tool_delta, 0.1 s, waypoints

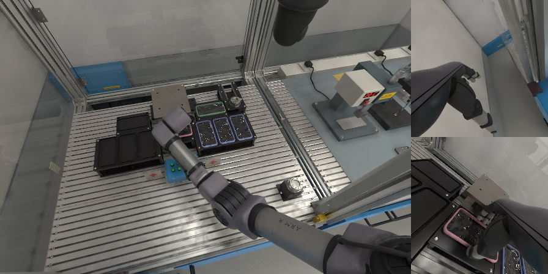R -130 691 509, 0 100 0, -23 0 97, 65, tips 16 7 124, 24 87 126, 5 87 126, -14 87 122, -35 82 109. L -661 331 -165, -6 100 0, 49 3 -87, 96, tips 15 12 123, 26 -105 124, 5 -106 125, -16 -106 122, -40 -102 103. Base. Camera 1581, 0 83 56, 100 0 0

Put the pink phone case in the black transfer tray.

R501501503501500500486t500504500i500498500m500499500r500499500l500501500 L500500500500501499500 B500499500
